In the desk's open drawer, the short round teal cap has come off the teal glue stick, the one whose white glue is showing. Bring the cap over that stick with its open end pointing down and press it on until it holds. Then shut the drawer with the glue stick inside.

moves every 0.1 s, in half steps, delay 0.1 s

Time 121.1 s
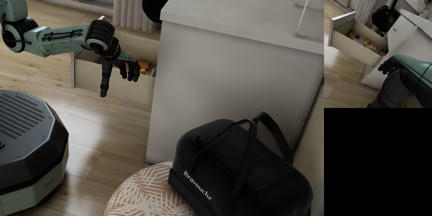C535 R480686541500600500548500588115t519487648i527625649m505626650r484626645e401656555

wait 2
Ri501500500m501500500r500488501
Ri502500500m502500500r500451492
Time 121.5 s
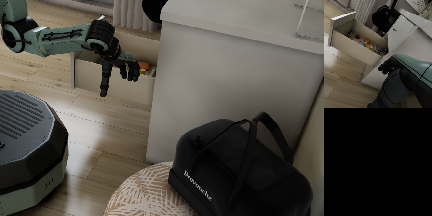C535 R480686541500600500548500588115t519487648i527625649m505626650r484626646e401656555

Ri503500500m502500500r502431465
Rm502500500r503443438
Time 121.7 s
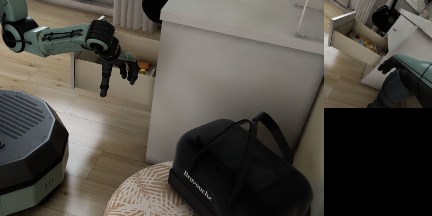C535 R480686541500600500548500588115t519487648i529625649m507626650r483588642e401656555

Rr504475447
hold
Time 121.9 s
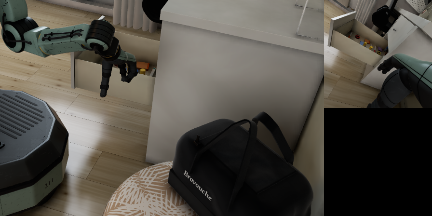C535 R480686541500600500548500588115t519487647i530625649m508626650r487549595e401656555

Rr500500492
Ri500499500
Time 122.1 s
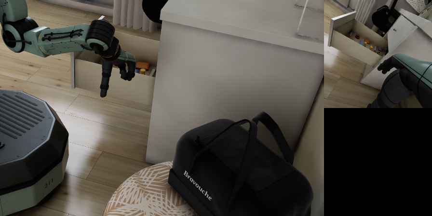C535 R480686541500600500548500588115t519487647i530625649m508626650r487548581e401656555

R500500506500502500500t500504501i500494501m500496500
R501502516500504500500t500507501i500491501m500493500
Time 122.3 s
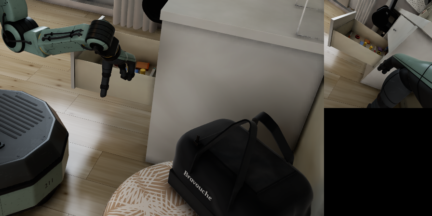C535 R480686541500600500548500588115t519487648i530624649m508626650r487548580e401656555

R500506532498510500500t500509501i500490500m500490500
R501508552498514500500t500510500i500490500m500490500
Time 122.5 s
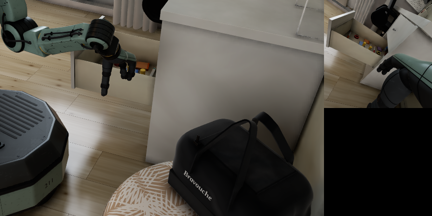C535 R481687543500600500550500586106t520493649i530616650m508620650r487548580e400657556

R502510572498520500500t500510500i500490500m500490500
R502514588496526500500t500510500i500490500m500490500
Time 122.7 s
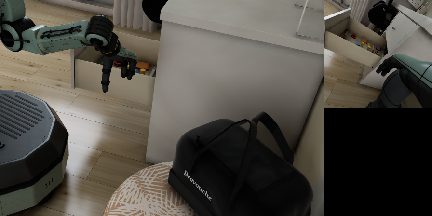C535 R481688550500600499556501583093t520499649i530610650m508613650r487548580e398658559

R503516602496530500500t500510500i500490500m500489500
R503516606496532500500t500511500i500490500m500489500
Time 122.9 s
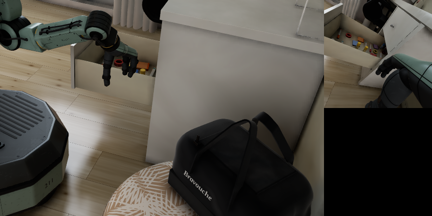C535 R481689560499600497564503577080t520506649i530603650m508607650r487548580e393660564

R503516606496530500500t500511500i500489500m500489500
R503514604496530500500t500510500i500489500m500490500
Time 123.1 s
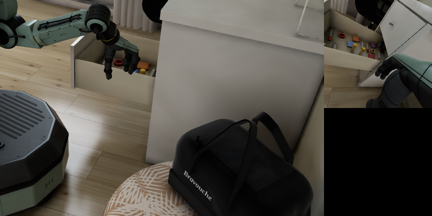C535 R481691572498600495573505568066t520513649i530596650m508599650r487548580e387661569

R505514602496530498500t500510500i500489500m500490500
R503516600498528498500t500509500i500495500m500489500
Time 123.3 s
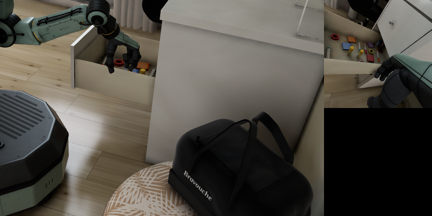C535 R482693583497600493580507559053t520519649i530589650m508592650r487548580e383662572

R503514598498528498500t500509500i500495500m500495500
R503516598498530500500t500503500m500495500
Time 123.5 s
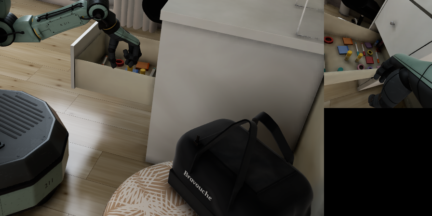C535 R482694594496600492586507550041t520525649i530585650m508586650r487548580e380662574

R505516598498528500500t500503500
R503520598496528500500t500503499i500498499m500497499
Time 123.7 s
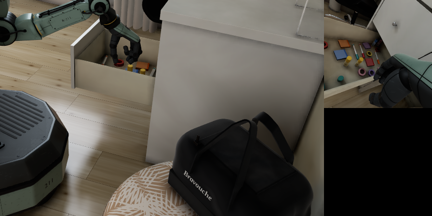C535 R483696605495600491592508539037t520527649i530583650m508584650r487548580e379662575

R497526594496526500500t500509498i500495499m500495499r500501497
R492540578498522498500t500501500i501500500m500499500r500501500
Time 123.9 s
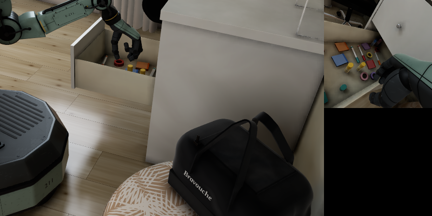C535 R483699615494599490595509529032t520530648i530581650m508582649r487548580e381662577

R485554557500516498500t500503500i500499500m500499500r500500499
R478570537502510500500t500497501i500503501m500502501r500500502
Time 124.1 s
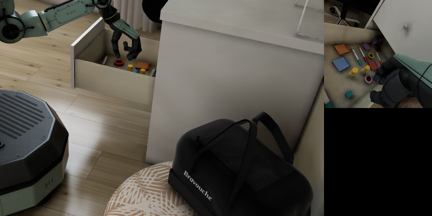C535 R482704623494599489597509522029t520532648i531580650m508580649r487549579e383662579

R473578521502506500500i500502500
R474572509m500502500r500500501
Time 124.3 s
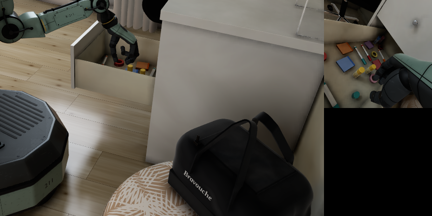C535 R479712627493599490598509518030t520532648i531581650m508581650r487549579e381662580

R478558503
R484542499500500500500
